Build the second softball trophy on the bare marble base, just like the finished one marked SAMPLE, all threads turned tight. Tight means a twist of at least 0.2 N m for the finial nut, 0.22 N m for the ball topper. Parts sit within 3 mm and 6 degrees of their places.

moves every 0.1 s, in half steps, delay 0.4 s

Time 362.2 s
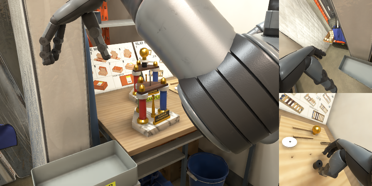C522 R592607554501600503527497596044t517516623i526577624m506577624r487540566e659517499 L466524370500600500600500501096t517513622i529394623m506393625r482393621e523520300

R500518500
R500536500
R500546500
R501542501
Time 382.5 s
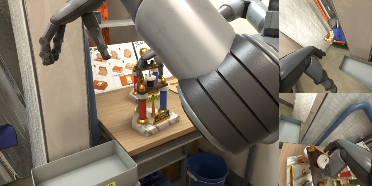C522 R509570474498600501401498511067t516505624i527588625m506588625r487540563e617503504 L466524370500600500600500501096t517513622i529394623m506393625r482393621e523520300

R501476501
R504456507e515476489
R512446522500502500500
R522452539500504500500
R537480567500508500500
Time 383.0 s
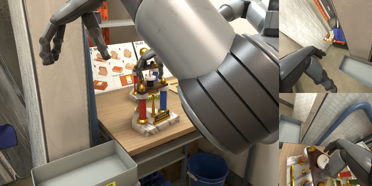C522 R509570474498600501401498511068t517504624i527588625m506589625r487541566e617503504 L466524370500600500600500501096t517513622i529394623m506393625r482393621e523520300

R547510590500510500500
R554530603499512499500e565520503
R555536607499514499500e562520500
R558538607500514500500e558524498
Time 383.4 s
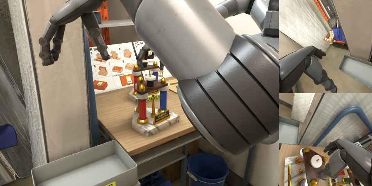C522 R511560479497600501401497512068t517504624i527588625m506589625r487541567e623499502 L466524370500600500600500501096t517513622i529394623m506393625r482393621e523520300

R558538607501512499500
R557538606501512499500
R557538608500514500500
R557538608500514500500
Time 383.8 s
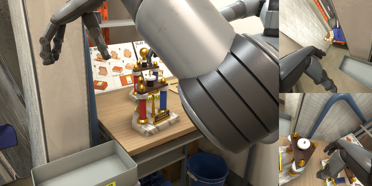C522 R521563497498600500402498520068t517504624i527588625m506589625r487541567e637504503 L466524370500600500600500501096t517513622i529394623m506393625r482393621e523520300

R557538608500512500500e521514497
R557538606500512500500e514510498
R558538607503514500500e508512500
R557538608503514500500
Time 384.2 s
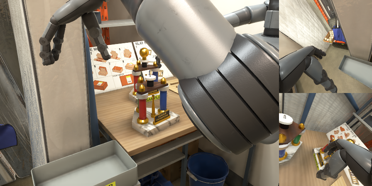C522 R534572520498600501404498529068t517504624i527588625m506589625r487541567e648509502 L466524370500600500600500501096t517513622i529394623m506393625r482393621e523520300

R557538608501514499500
R555538607500514500500
R555538607500512500500
R557536608501512499500
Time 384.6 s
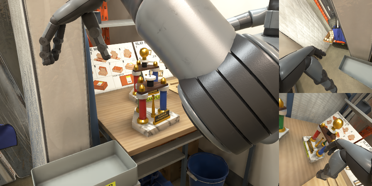C522 R548581547498600501408498539068t517504624i527588625m506589625r487541567e651512502 L466524370500600500600500501096t517513622i529394623m506393625r482393621e523520300

R557536606501514499500e468526519
R557538606501514501500e461532520
R553534601503512500500
R542526581501510499500
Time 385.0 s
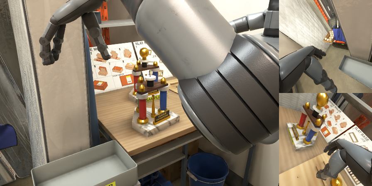C522 R561590571498600501413498548068t517504624i527588625m506589625r487541567e649517504 L466524370500600500600500501096t517513622i529394623m506393625r482393621e523520300

R529518555
R514508527503504500500
hold
R501498501
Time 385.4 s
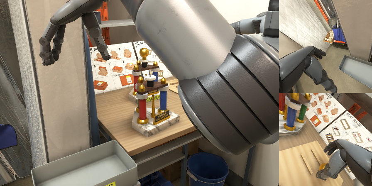C522 R573598593498600501417498556068t517504624i527588625m506589625r487541567e641525509 L466524370500600500600500501096t517513622i529394623m506393625r482393621e523520300

R500500500500500500500
hold
R500502500
R500514500
